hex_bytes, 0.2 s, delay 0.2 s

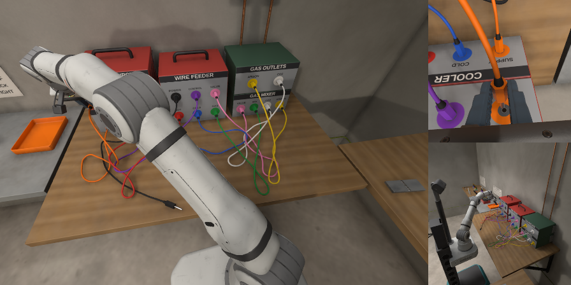R -455 423 592, -8 88 47, -99 -1 -16, 18. Base. Head -15 47. Camera 624, 0 73 69, 100 0 0

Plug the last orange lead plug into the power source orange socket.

763803855800800800EA9800800800800800
